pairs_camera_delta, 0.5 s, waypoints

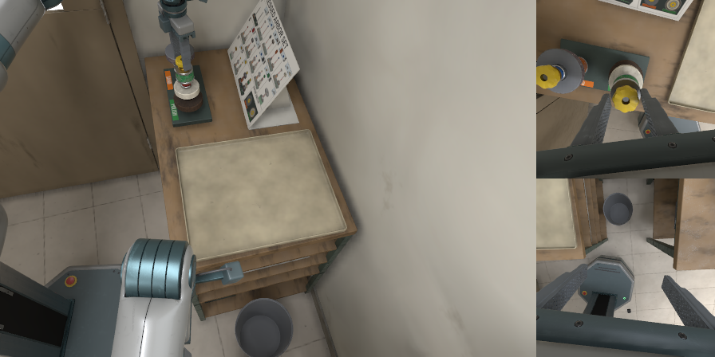R -147 240 635, -8 51 85, 7 86 -51, 128. L -266 -367 1111, -9 51 85, 57 73 -38, 51. Base. Camera 1020, 8 -51 -85

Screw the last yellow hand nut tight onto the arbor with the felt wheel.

R: position x=+0 y=+0 z=+0 | L: position x=+0 y=+0 z=+1 rotation rx=+5.4 ry=-34.2 rz=-56.7 grip=-1 | base forward=+0 left=+0 turn_left=+0.0
